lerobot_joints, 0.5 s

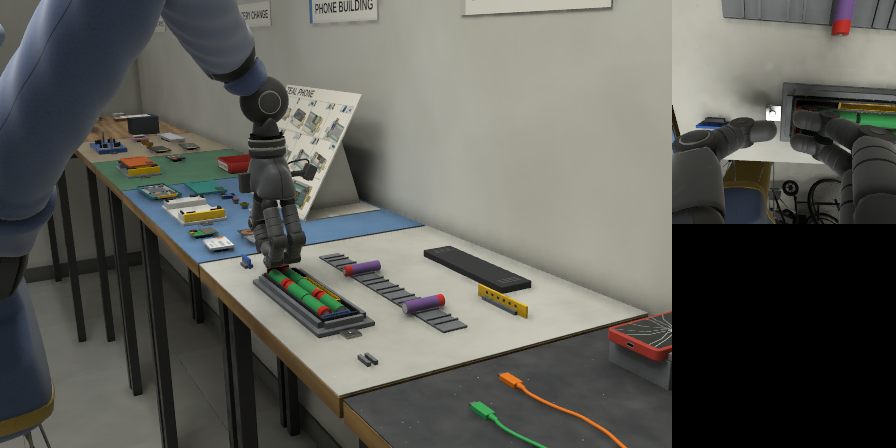R joints -19 135 39 136 -64 36 -97, 511 -293 35, 0 0 -100, -11 -99 0, 16, tips 0 -20 158, 15 19 160, -15 19 161. Torso joints 370. Base. Camera -19 -1338 402, 51 82 -25, 84 -54 -3
{"j1.pos": -18.7, "j2.pos": 135.0, "j3.pos": 38.9, "j4.pos": 135.6, "j5.pos": -64.0, "j6.pos": 35.7, "j7.pos": -96.5, "grip.pos": 10, "thumb_x.pos": 0.0, "thumb_y.pos": -19.6, "thumb_z.pos": 158.2, "index_x.pos": 15.2, "index_y.pos": 19.0, "index_z.pos": 160.3, "middle_x.pos": -15.2, "middle_y.pos": 18.5, "middle_z.pos": 160.9, "t1.pos": 369.9, "forward.pos": 0.0, "left.pos": 0.0, "turn_left.pos": 0.0}

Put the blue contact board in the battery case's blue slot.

{"j1.pos": -19.5, "j2.pos": 138.6, "j3.pos": 42.4, "j4.pos": 134.9, "j5.pos": -63.2, "j6.pos": 38.8, "j7.pos": -65.2, "grip.pos": 10, "thumb_x.pos": 0.0, "thumb_y.pos": -20.4, "thumb_z.pos": 158.4, "index_x.pos": 15.2, "index_y.pos": 18.9, "index_z.pos": 160.7, "middle_x.pos": -15.2, "middle_y.pos": 18.7, "middle_z.pos": 160.9, "t1.pos": 370.0, "forward.pos": -0.2, "left.pos": 0.2, "turn_left.pos": 0.0}
